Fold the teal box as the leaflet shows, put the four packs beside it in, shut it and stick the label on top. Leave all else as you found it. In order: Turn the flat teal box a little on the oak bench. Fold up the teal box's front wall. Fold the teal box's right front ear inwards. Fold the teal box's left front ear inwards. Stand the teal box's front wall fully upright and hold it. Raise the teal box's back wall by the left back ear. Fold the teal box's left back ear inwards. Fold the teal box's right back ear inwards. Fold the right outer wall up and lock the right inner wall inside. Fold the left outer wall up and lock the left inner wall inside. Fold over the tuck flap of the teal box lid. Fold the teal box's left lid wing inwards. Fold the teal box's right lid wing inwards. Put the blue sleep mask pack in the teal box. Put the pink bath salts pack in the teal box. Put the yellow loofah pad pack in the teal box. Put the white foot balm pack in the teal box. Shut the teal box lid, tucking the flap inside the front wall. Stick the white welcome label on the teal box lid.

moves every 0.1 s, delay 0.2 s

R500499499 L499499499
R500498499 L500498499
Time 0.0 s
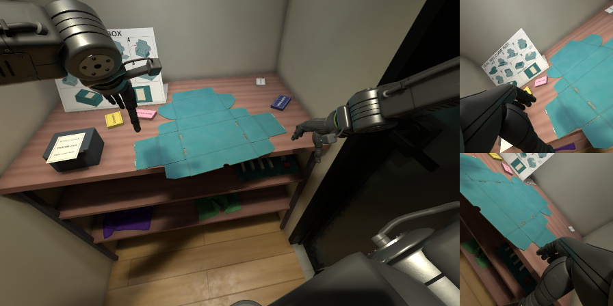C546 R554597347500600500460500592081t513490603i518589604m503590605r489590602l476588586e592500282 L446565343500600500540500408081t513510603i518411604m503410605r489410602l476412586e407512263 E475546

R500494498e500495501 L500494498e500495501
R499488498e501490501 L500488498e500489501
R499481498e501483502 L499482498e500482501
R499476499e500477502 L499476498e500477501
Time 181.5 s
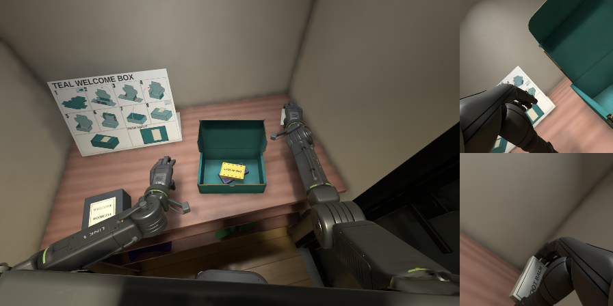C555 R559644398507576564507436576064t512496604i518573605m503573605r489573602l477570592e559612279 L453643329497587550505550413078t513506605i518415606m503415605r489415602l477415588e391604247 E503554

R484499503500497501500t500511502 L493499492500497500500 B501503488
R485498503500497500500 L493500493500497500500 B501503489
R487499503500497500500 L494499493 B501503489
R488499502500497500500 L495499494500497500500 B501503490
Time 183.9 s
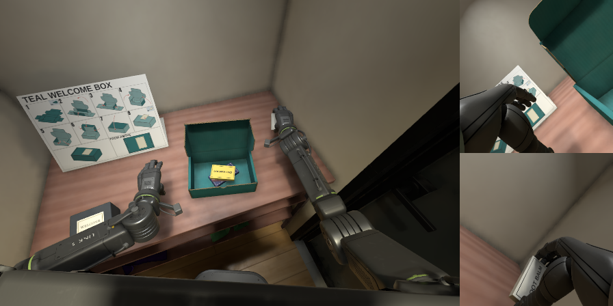C555 R549643388499578563498437578064t513496605i518573605m503573605r489573602l477570592e567616270 L444643327492587549515550414081t513510603i518411604m503411605r489410602l477415587e388602244 E503554

R507499433494495499500 L495499517497511502500
R505499433494495500500 L495499517495516503500
R501499434494495499500e536491455 L495499517494520503500
R488498438494495499500t498510502r500498500e524493461 L496499517493521503500
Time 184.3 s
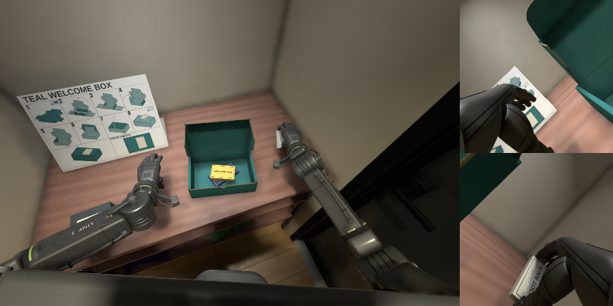C555 R550644365497582557493443582064t514497605i517573605m503573606r489572603l477570592e582619251 L442643333494588548509548413081t513510603i518411604m503410605r489410602l476412586e387600248 E503554

R474498444493495499500 L496499517492522503500
R461497450493495499500 L497499517492522504500
R453497456494495499500 L497499517493522503500
R446497467494495499500 L499499517493521503500
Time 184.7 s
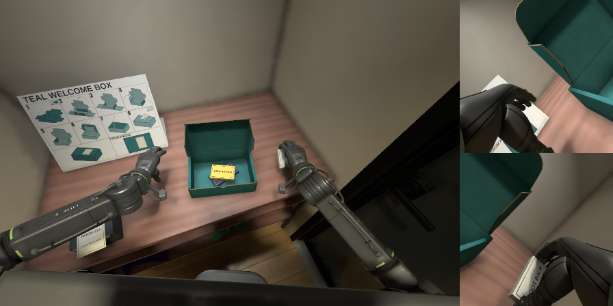C555 R547643344494586551488449585064t513496605i517573605m503573606r489572603l477570592e590617237 L441643340500591541486541410081t513510603i518411604m503410605r489410602l476412586e382591254 E503554

R440497477494495500500 L499499517493521503500
R436497488494495500500 L501499518493522503500
R435497496494495499500 L501499518493522503500
R435497506494495499500e454511532 L503499518493522503500
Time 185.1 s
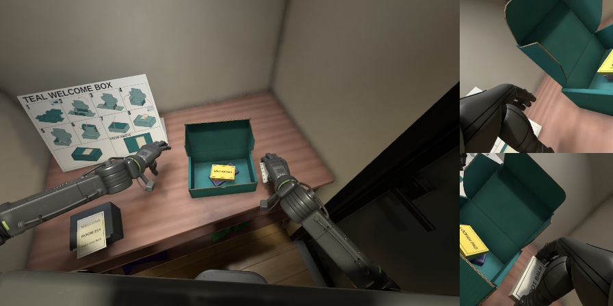C555 R529643331492590544483456588065t513496605i517573605m503573606r489573603l477570592e583621233 L441643346506595532461532414081t513510603i518411604m503410605r489410602l476412586e380584261 E503554

R439497514493495499500e455506540 L503499517492521504500
R452501520490497498500e463499547 L502498518493521504500
R466505523486499497500e472493551 L502497518493520504500
R478512523483501496500e475489549 L502497519494520504500
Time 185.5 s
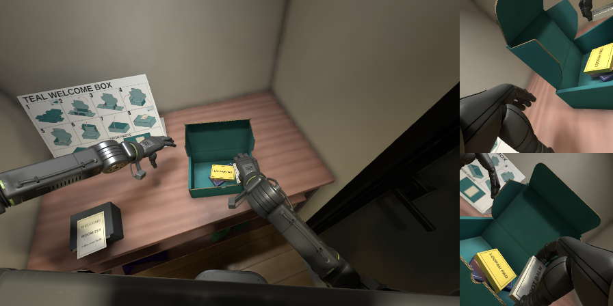C555 R506643333491593536477463590065t513496605i517573605m503573606r489573603l477570592e568626243 L442644351509597521438522425081t513510603i518411604m503410605r489410602l476412586e381575273 E503554

R483517521481502495500 L506498517493521503500
R488522516480502495500 L507498516493523503500
R492526511481502495500 L507498515493522502500
R496525506487501497500 L506498511495516501500
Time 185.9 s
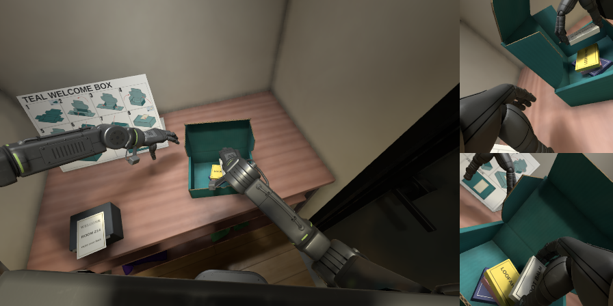C555 R496647340495598518476481595065t513496605i517573605m503573606r489573603l477570592e558623259 L442644358507599511421512440081t513510603i518411604m503410605r489410602l476412586e386570284 E503554

R499522502
R501516499
R501510498500500500500t499508501i500496500r500499500
R501505498t500503500i500498500m500499500
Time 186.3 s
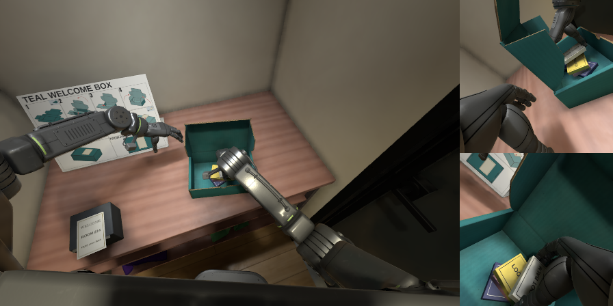C555 R494656343500600500477500597065t513496605i517573605m503573606r489573603l477570592e552620265 L444644362507600503410508457081t513510603i518411604m503410605r489410602l476412586e393573289 E503554

Rt500499500i500501500m500501500r500501500
Rt500499500l500502500
R501500499t500499500i500502500m500502500r500502500
Rt500499500i500503500m500503500r500503500l500503500
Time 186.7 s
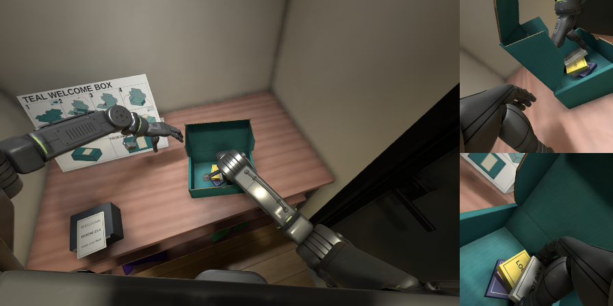C555 R494658343500600500477500597066t513495605i517573605m503573606r489573603l477570592e552621265 L444644362507600503410508457081t513510603i518411604m503410605r489410602l476412586e393573290 E503554

Rt500497499i500506500m500506500r500507500l500506499
Rt500497499i500511500m500514500r500515500l500513495
Rl500512495
Ri500507499r501508499l499509496
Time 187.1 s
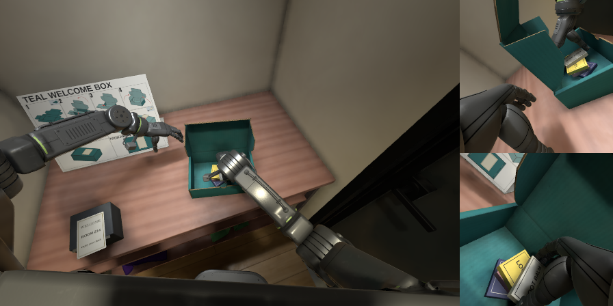C555 R494659343500600500477500597071t513493604i517576605m503576606r489576603l477573592e552621265 L444644362507600503410508457081t513510603i518411604m503410605r489410602l476412586e393573290 E503554

Rt500499500
hold
hold
hold
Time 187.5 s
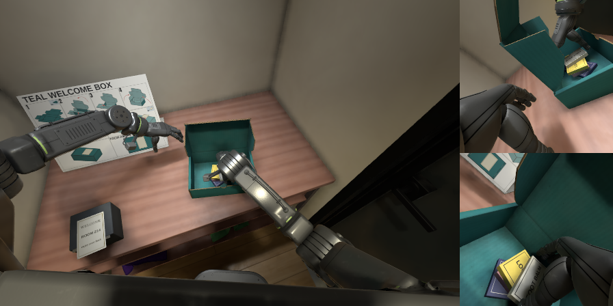C555 R494659343500600500477500597081t513490603i517588604m503589606r490590602l477586587e552621265 L444644362507600503410508457081t513510603i518411604m503410605r489410602l476412586e393573290 E503554

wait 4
R501498499
R501486499
R501473499
R503467495506499502500
R507470491512499503500
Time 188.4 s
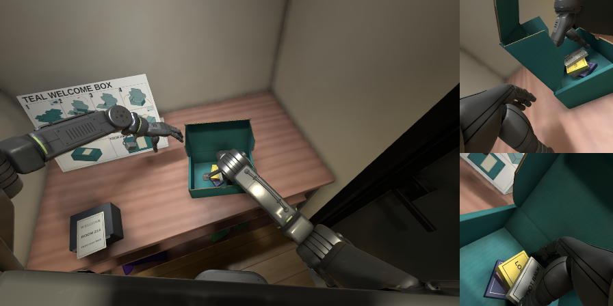C555 R494656343500600500477500597081t513490603i517589604m503589606r490590602l477586587e552621265 L444644362507600503410508457081t513510603i518411604m503410605r489410602l476412586e393573290 E503554

R512476485517499505500
R515481481519498505500
R517484478520498506500
R517487478519498505500e532506466
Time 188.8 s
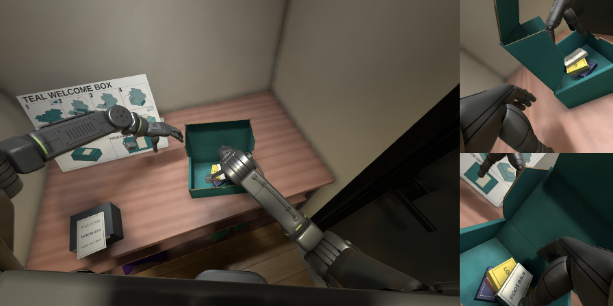C555 R496646340496599514477485596081t513490603i517589604m503589606r490590602l477586587e556622261 L444644362507600503410508457081t513510603i518411604m503410605r489410602l476412586e393573290 E503554

R513491483514498504500
hold
hold
hold
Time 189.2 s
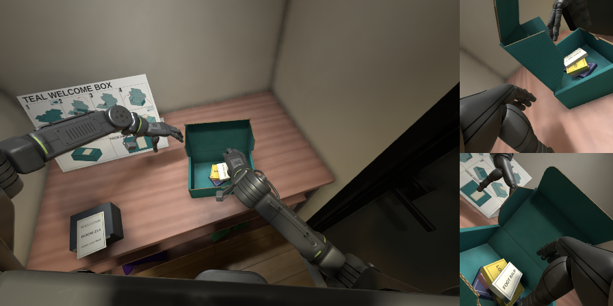C555 R500642335491594532476466591081t513490603i517589604m503589606r490590602l477586587e566625250 L444644362507600503410508457081t513510603i518411604m503410605r489410602l476412586e393573290 E503554

hold
hold
R501499498
hold
hold
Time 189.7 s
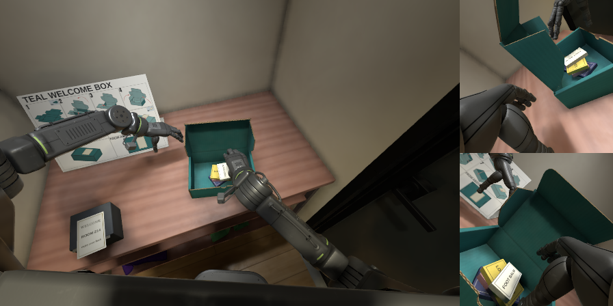C555 R501642334490593534475464590081t513490603i517589604m503589606r490590602l477586587e567625249 L444644362507600503410508457081t513510603i518411604m503410605r489410602l476412586e393573290 E503554

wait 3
L501498498
hold
hold
L501499499
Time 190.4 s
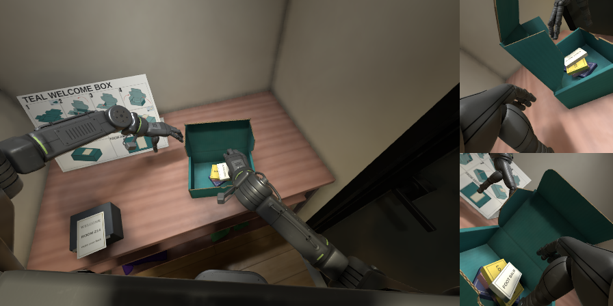C555 R501642334490593534475464590081t513490603i517589604m503589606r490590602l477586587e567625249 L444644362507600503410508457081t513510603i518411604m503410605r489410602l476412586e393573290 E503554

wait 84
R496488499504502501500t500506501i500495501m500495499r500494500l500495502
R491477499507503502500t500512501i500489501m500489499r500489500l500491504
R487469498509503502500t500512501i500488501m500489500r500489500l500495502
R486467498510503502500t500504502i500501500m500501501r500497500l500501499
